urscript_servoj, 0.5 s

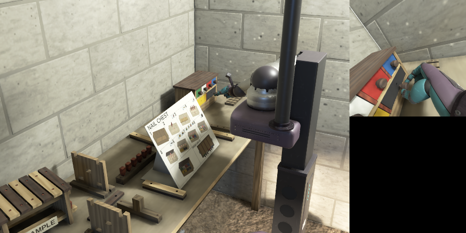R joints 87 95 52 72 -20 -24 20, 534 -533 81, 86 3 -51, 4 -100 -1, 8, tips 16 29 124, 16 61 126, 7 45 63, -10 43 56, -22 42 51. Torso joints 822. Base. Camera -397 1360 930, 50 -75 -43, -84 -54 -3
servoj([1.5236, 1.6557, 0.9123, 1.2593, -0.3459, -0.4135, 0.3506])
rq_move(233)
set_thumb([0.016, 0.029, 0.124])
set_index([0.016, 0.061, 0.126])
set_middle([0.007, 0.045, 0.063])
set_ring([-0.010, 0.043, 0.056])
set_little([-0.022, 0.042, 0.051])
set_torso([0.822])
set_base([0.000, 0.000, 0.0000])

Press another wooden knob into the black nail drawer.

servoj([1.5260, 1.6790, 0.9298, 1.2368, -0.3743, -0.4102, 0.3609])
rq_move(255)
set_thumb([0.017, 0.037, 0.122])
set_index([0.017, 0.053, 0.123])
set_middle([0.007, 0.046, 0.063])
set_base([0.000, 0.000, -0.0002])
